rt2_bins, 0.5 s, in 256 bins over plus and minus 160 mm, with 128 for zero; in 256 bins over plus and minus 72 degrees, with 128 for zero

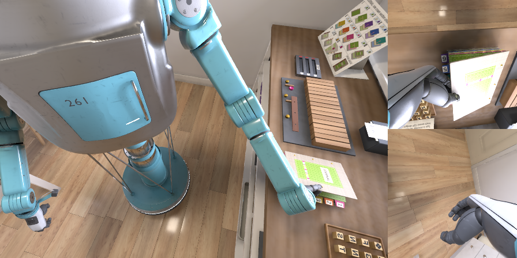R 145 -444 619, -51 -21 -84, 86 -24 -46, 40, tips 15 19 125, 21 74 125, 4 75 126. L 465 565 830, -4 98 -18, -17 17 97, 0, tips 15 -40 124, 22 -53 125, 5 -52 126. Base. Camera 475 108 1464, -51 19 -84, 35 94 0

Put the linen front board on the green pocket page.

0 128 128 128 128 128 128 147 128 128 128 128 128 128 128 128 128 128 128 129 128 127 128 255 127 152 139 130 113 135 128 118 133 128 128 128
